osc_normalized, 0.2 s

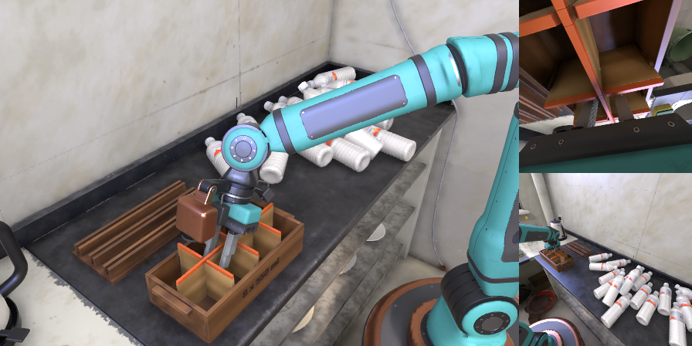R 579 330 81, 10 43 -90, -97 23 0, 30. Camera 265 850 676, 33 -76 -55, -91 -41 1

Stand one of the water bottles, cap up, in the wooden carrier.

[-0.018, -0.049, 0.203, 0.002, 0.003, -0.042, 0.15]
